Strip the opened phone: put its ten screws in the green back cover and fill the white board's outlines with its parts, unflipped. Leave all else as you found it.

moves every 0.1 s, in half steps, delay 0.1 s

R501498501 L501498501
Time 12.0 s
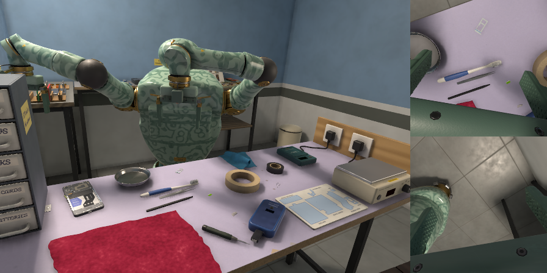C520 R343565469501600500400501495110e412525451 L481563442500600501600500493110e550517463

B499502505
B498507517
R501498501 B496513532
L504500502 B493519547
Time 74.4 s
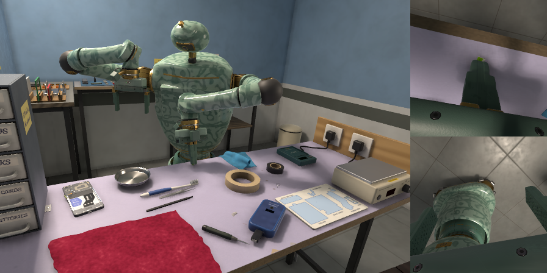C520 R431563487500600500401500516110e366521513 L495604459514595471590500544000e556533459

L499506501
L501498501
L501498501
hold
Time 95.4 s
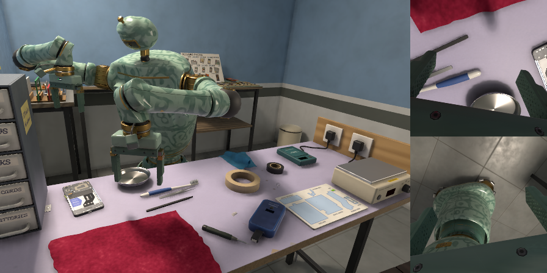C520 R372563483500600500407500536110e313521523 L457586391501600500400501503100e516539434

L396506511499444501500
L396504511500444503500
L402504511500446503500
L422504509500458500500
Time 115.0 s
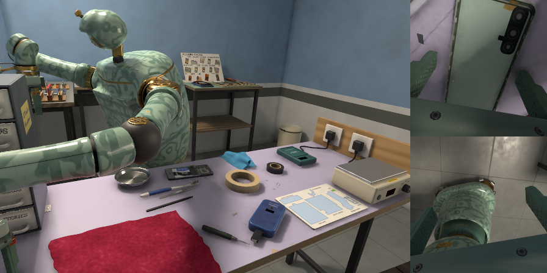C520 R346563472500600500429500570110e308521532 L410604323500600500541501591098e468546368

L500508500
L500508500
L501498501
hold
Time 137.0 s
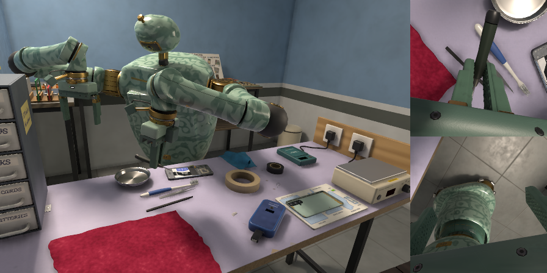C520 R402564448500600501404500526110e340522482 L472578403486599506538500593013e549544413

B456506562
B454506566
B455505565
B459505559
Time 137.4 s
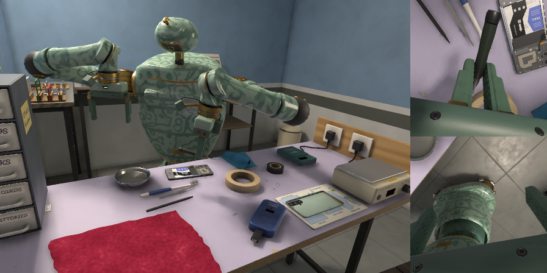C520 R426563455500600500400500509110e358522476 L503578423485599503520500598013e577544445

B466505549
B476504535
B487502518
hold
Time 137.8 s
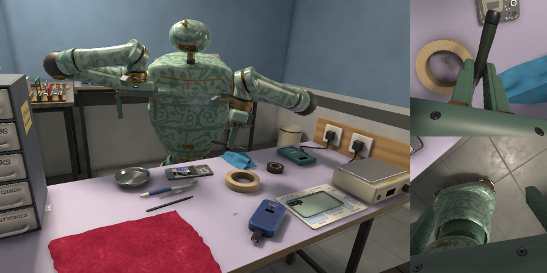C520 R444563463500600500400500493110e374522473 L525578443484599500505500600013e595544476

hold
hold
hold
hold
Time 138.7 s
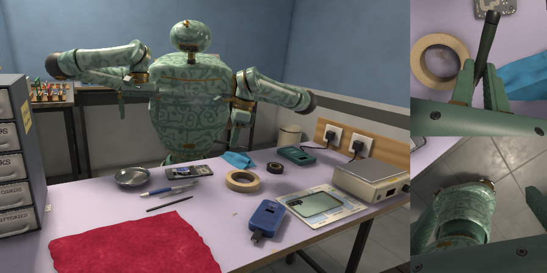C520 R445563463501600500400501493110e375522473 L526578444483599501505500600013e595544478

R576476479502514479460 L460504504502506541500
R589472476501514475460 L453504505502508550500
R595470473498516472467 L447504505503508554500
R596470472497518473500 L446504506504508555500
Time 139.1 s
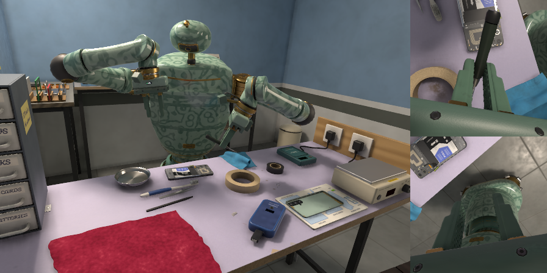C520 R462558457517599500401517503032e383523467 L516579445453588505510500600013e597555481

R595470473497518473500 L447502507506508554500
R595474473497516473500 L449500506506508554500
R586498476495512477500 L453498505506508551500
R573524479497510481500 L459498505506506546500e472570523
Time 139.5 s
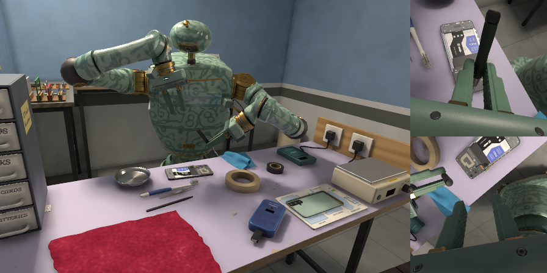C520 R483552451534594495407535515032e395525460 L505579446422562513516500599013e595572486

R550534487 L469498504505504536500
R526534496 L479498503503504524500
R510520499 L490498504501502513500
R497490503500500500500 L500498503500500500500
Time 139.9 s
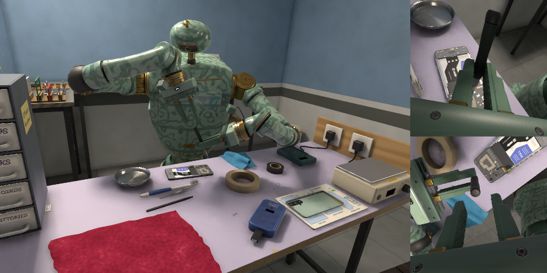C520 R492560448540592493410540518032e402530456 L500579447412545517518500598013e590582489

hold
hold
hold
hold
Le506492497
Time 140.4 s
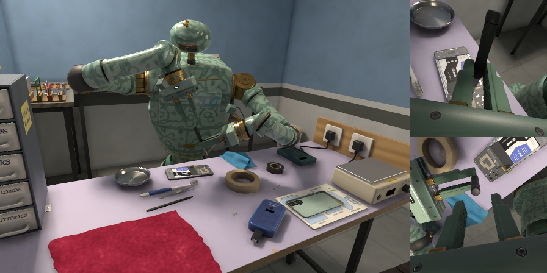C520 R491558448540592493410540518032e402530456 L500579447412544516518500598013e590582489

Le521470497
Le536448495
Le537438493
L500498500e531436493
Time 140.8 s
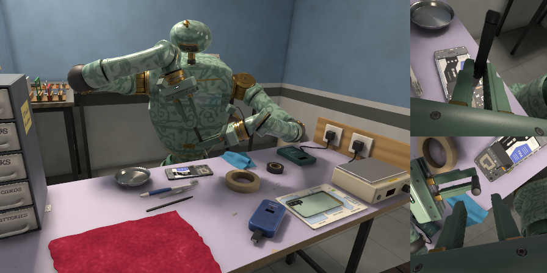C520 R491558448540592493410540518032e402530456 L500579447412545517518500598013e595576489

Le527436494
Le523438493
Le519440494
Le513440494
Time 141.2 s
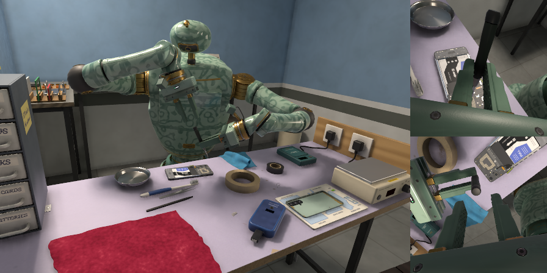C520 R491558448540592493410540518032e402530456 L500579447412545517518499598013e601563487

L501496501499500501500e510440493
Le507440493
Le502444493
hold
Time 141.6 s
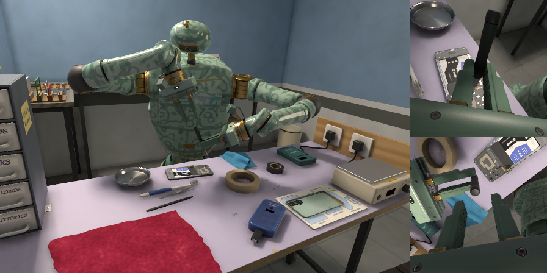C520 R491558448539592493410540518032e402530456 L500579447412544516518500598013e603550486

hold
hold
hold
hold
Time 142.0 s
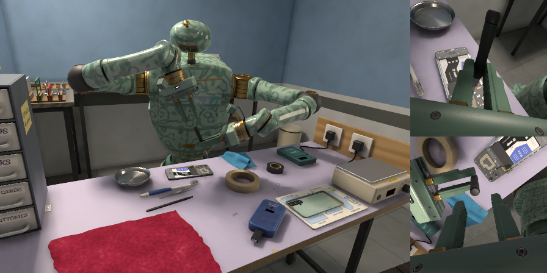C520 R491558448540592493410540518032e402530456 L500579447412544516518500598013e603546485

R501506501 L494500503500502503500
R504512502499500499500 L491500502501502507500e496506496
R504510502 L493500501
hold
hold
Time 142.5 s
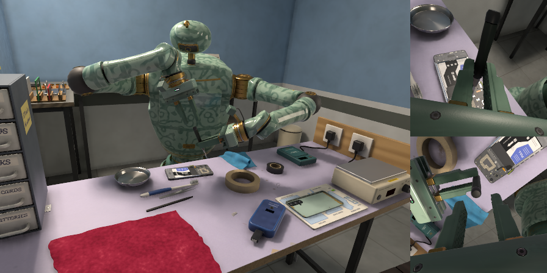C520 R492560448540591492410541518032e402531456 L499579447411541518519500598013e602547485

hold
R507518493
R516536485
R522544488
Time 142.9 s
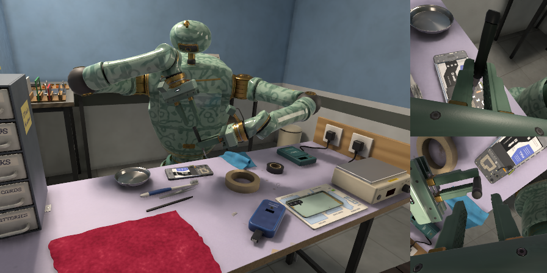C520 R492561448540591492410541518032e402532456 L499579447411541517519500598013e602547485

R522546494
R519544497
R517536498
R510520499
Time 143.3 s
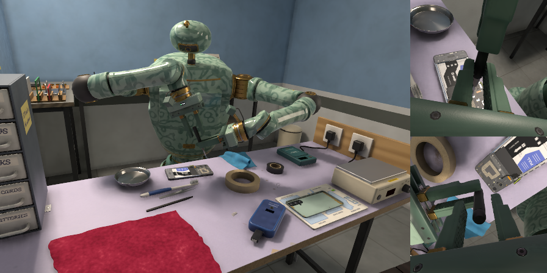C520 R497572445540591493410541518032e405538454 L499579447411541517519500598013e602547485

hold
R500500503
hold
R499498501499498501468
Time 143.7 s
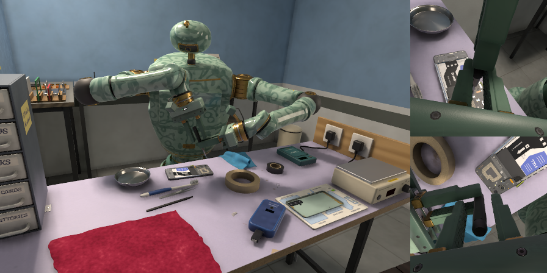C520 R498574445540591492410541518032e406539454 L499579447411541517519500598013e602547485

R499498501
R500498503500500500500
hold
hold
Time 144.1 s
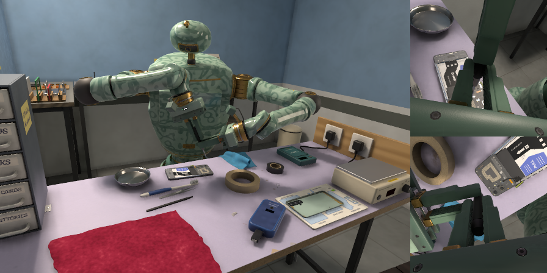C520 R498574445540592492410540517011e407539454 L499579447411541518519500598013e602547485

hold
L500498500500500500519
hold
hold
R500500500 L500498503
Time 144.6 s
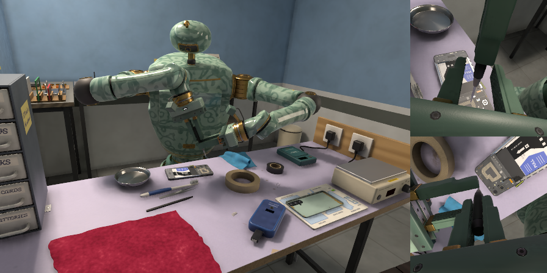C520 R498574445540591492410540517011e407539454 L499579447411541518519500598032e602547484

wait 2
L506496500
L516492499
L530486497
L546478494
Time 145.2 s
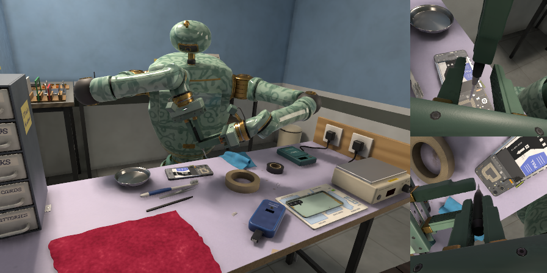C520 R498574445540591492410540517011e407539454 L500578447411541518519500598032e603546485

L540480493
L519488497
L503496500
hold
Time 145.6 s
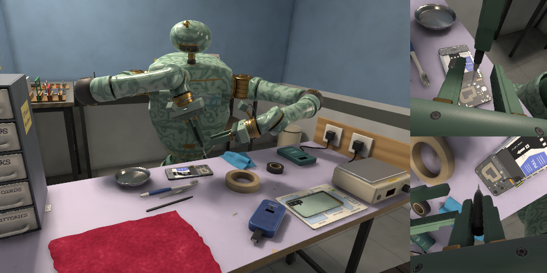C520 R498574445540591492410540517011e407539454 L508575445411541517519500598032e606545488

hold
R499498501500496503500 L526486496495496477480
R497500500500490506500 L556470490492490453500
R497502500501486507500 L579458485492484434500
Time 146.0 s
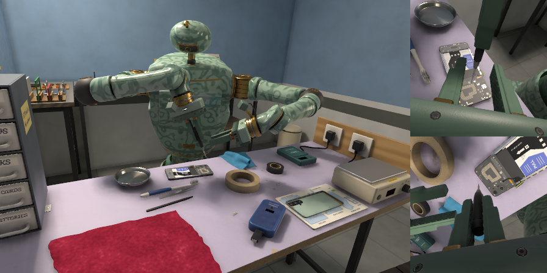C520 R498575445539592493410540516011e407539454 L510574444414548516518500598017e607542489

R499504499501482510500 L586460479495474423500e491390514
R497504497501480510500 L578480464502450434500e488406514
R494504497499478511500 L563502456505428449500
R496504496499476514500 L555516453512418459500
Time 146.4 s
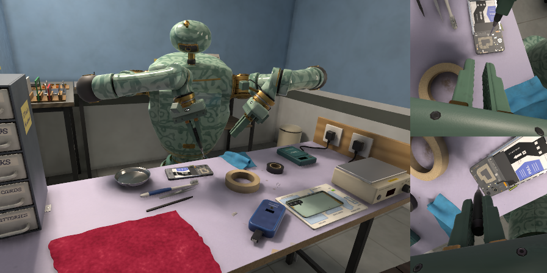C520 R498575445534594498406534504011e409536453 L527567439446584498495499600012e607521493

R496502496498474515500 L552518456516414464500
R494506497498474515500 L550518460520414468500
R495506494497474514500 L547518463524414473500
R496504493497474514500 L546520464529412476500
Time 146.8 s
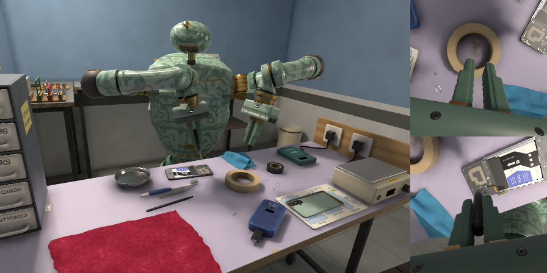C520 R497577444523597503404523485011e414532453 L538571429478596484437499578012e600512490

R495504494497474514500 L547520465531412480500e440482455
R495504494495474515500 L553524463523412493500e463500469
R495504494494472514500 L563528459511408501500
R497506494495474513500 L570534455504406504500
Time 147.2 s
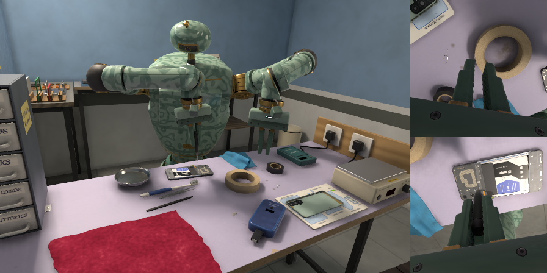C520 R496578442512599504407512466011e419527453 L549575420498600497402499522012e590509482

R496506493494476511500 L570534452497408506500
R496506496492480510500 L573534452493408504500
R497508497494482508500 L576532453491406502500
R497512497497488506500 L576532453493408501500
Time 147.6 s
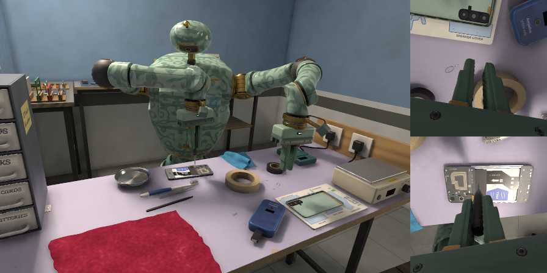C520 R495580441503600501414503449011e423524453 L564583410497600495412495453012e591516480

R499514499 L570532455493414501500
R500512500499498501500 L554526464493430501500
R501508501 L539516475494450500500
R500504503500500500500 L520506487496474498500
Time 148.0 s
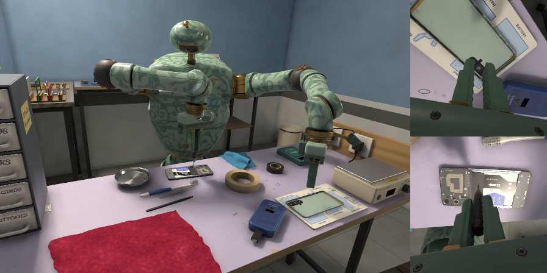C520 R495583440500600500417500444011e424524453 L579590400501600490456491410012e590523477

R499500501
hold
hold
R501498501500532500500
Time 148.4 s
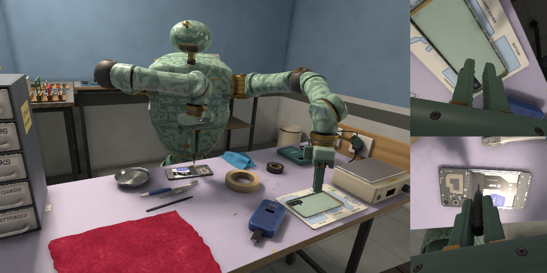C520 R495583440500600500417500444011e424524453 L581591398503599489467490406012e589524476

R503496500500566500500
R503496500499590499500e504522496
R504496499499606499500
R504496499499612499500
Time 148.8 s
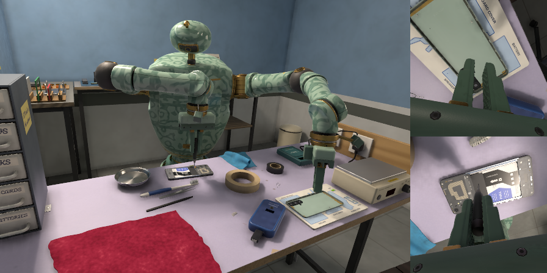C520 R495583440499600500401499483011e425527453 L581591398503599489467490406012e590524476

R504496499499612499500
R504496499497614497500
R503496500499614499500
R506498500499612499500e506526497
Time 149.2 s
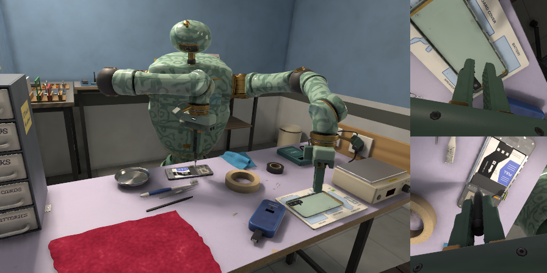C520 R496582439500600500423500564011e426530452 L581591398503599489467490406012e589524476

R506498500499614499500
R504500499499614499500
R504498499499614499500
R506498500499614499500e510528499
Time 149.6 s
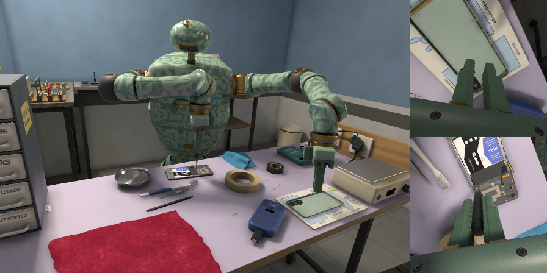C520 R497582439500600500498500600011e427535452 L581591398503599489467490406012e589524476

R504498502499614499500
R504498499499614499500
R504498499499612499500
R506498500499612499500e507508502
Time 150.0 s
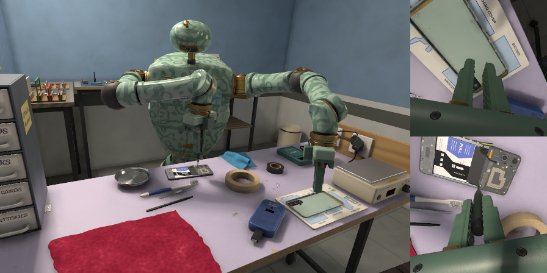C520 R498582438500600500575500566011e429541452 L581591398503599489467490406012e589524476

R504498499499614499500
R503498500499614499500e503498500
R503500500499614499500e501490499
R503500500499614499500e503494500
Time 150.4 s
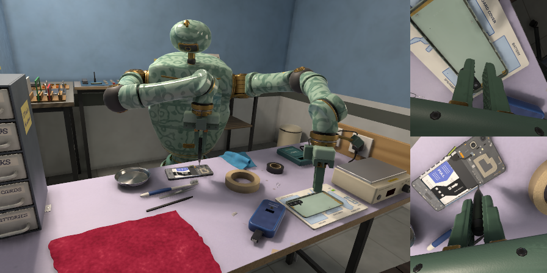C520 R499582438500600500599500486011e431543452 L581591398503599489467490406012e589524476

R503500500499614499500
R501500501499614499500e503504500
R501502501500614497500e500498500
R500502500500612497500e500500500
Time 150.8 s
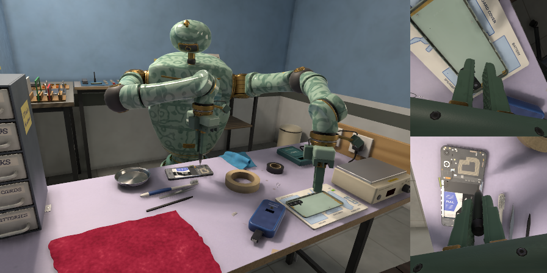C520 R500583438500600499554500416011e431543452 L581591398503599489467490406012e589524476

R500502500500606497500e501502499
R501502501500584500500
R500500500500560500500
R501498501499532499500
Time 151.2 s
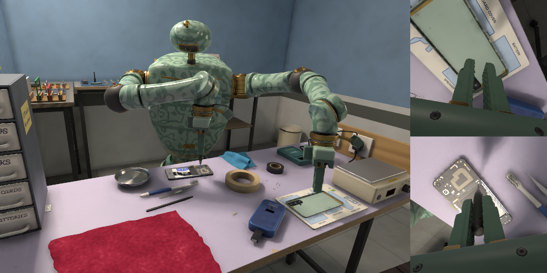C520 R500583438500600500481500402011e432543452 L581591398503599489467490406012e589524476

hold
hold
R499500501500500500500
hold
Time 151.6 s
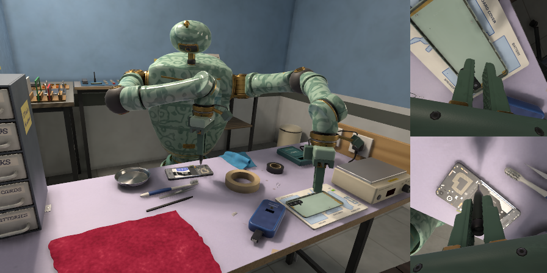C520 R500583438500600500467500406011e432544452 L581591398503599489467490406012e589524476

hold
R499504501
R499510501
R499510501
R499506501
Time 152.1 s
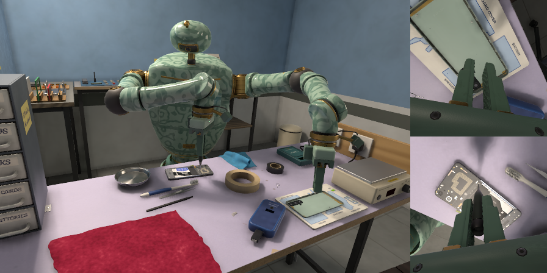C520 R500585438500600500467500406011e431545452 L581591398503599489467490406012e589524476

R499504501
hold
L500500500
hold
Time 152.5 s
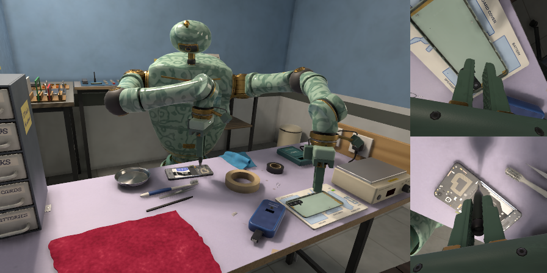C520 R500585438500600499467500406011e431546452 L581591398503599489467490406012e589524476

hold
R499500501
R497496503
R497494503
R499496501
R500500500
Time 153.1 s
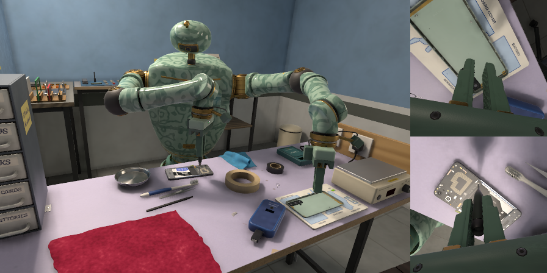C520 R499585438500600500467500406011e431545452 L581591398503599489467490406012e589524476

R500504500
hold
hold
hold
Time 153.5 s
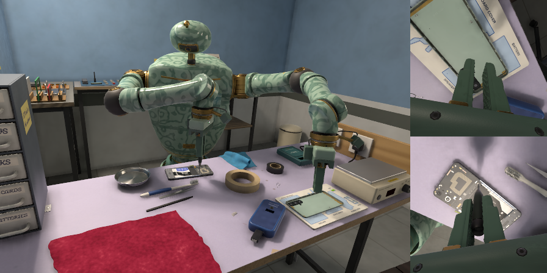C520 R499585438500600500467500406011e431546452 L581591398503599489467490406012e589524476

R500498503
R500494503
hold
R500498500
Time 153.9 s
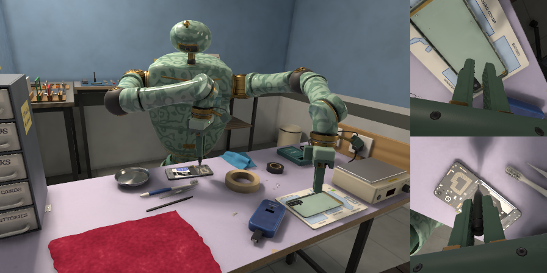C520 R499585438500600500467500406011e431545452 L581591398503599489467490406012e589524476

R500502500
R500504503
R500502503
hold
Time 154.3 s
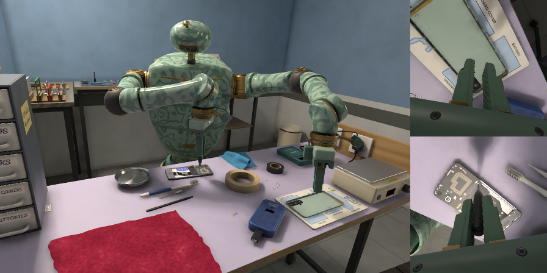C520 R500585438500600500467500406011e431546452 L581591398503599489467490406012e589524476

hold
hold
R500502500501484501500
R500502500501464501500
R499502501500444500500
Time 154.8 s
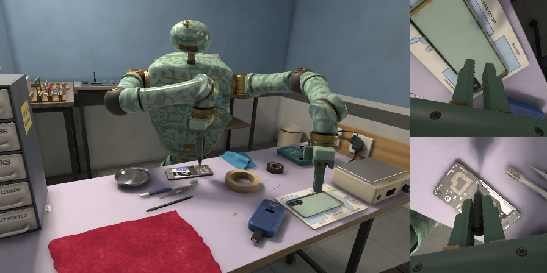C520 R500585438500600500471500404011e431545452 L581591398503599489467490406012e589524476

R499504501500426500500
R499504501501412501500
R500504500500402503500
R499504501500398503500
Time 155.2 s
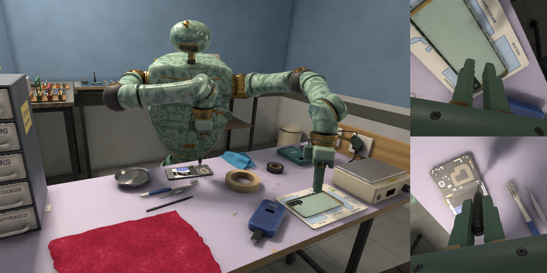C520 R500585438500600500523500403011e430541452 L581591398503599489467490406012e589524476

R499504501501396501500
R499504501501396501500
R499504501500396503500
R499504501500396503500e501484501
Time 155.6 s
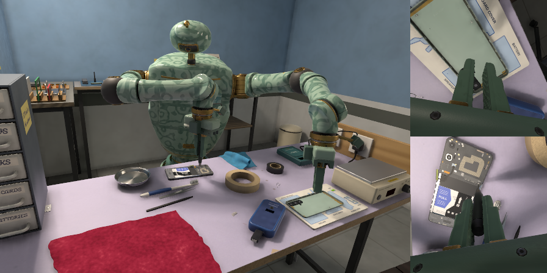C520 R500585437501600500584499446011e429536452 L581591398503599489467490406012e589524476

R499504501501396504500
R499504501501396504500
R499504501501394504500
R497504503501396501500
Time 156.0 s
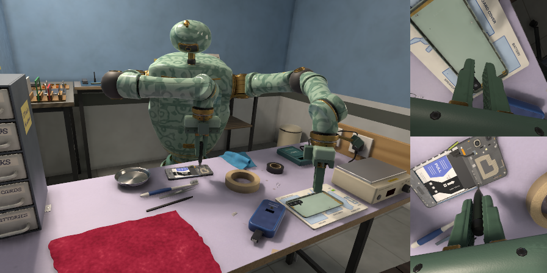C520 R500585437500600500598500521011e429532452 L581591398503599489467490406012e589524476

R497504503501396501500
R497504503501396504500
R499504501501396504500
R499504501500396503500e501492501
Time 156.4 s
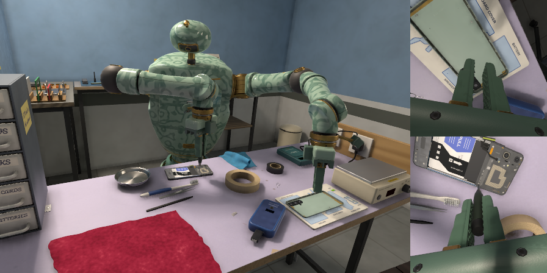C520 R500585438500600500554500584011e429527453 L581591398503599489467490406012e589524476

R496504501501396501500
R497504500501396501500
R497504500500396503500
R497504500500396503500
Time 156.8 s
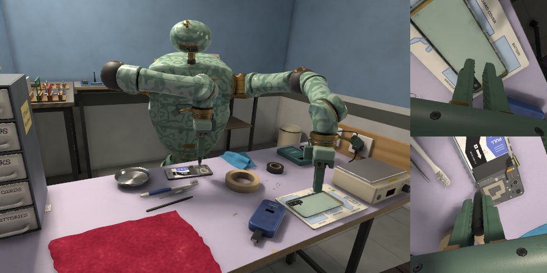C520 R500585438501600500479500598011e429525453 L581591398503599489467490406012e589524476

R497504500500396503500
R497506500500396503500
R497506500500396503500
R497506500500396503500
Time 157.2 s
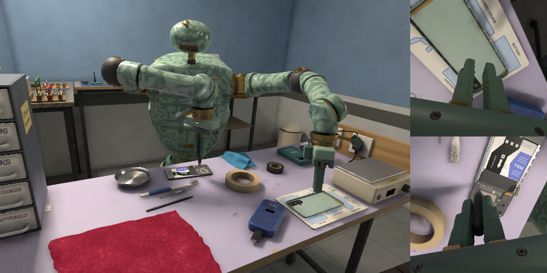C520 R500585438501600500416501555011e430522454 L581591398503599489467490406012e589524476

R497506500500396503500
R497506500500398503500
R499506499500404503500
R499504499500438503500
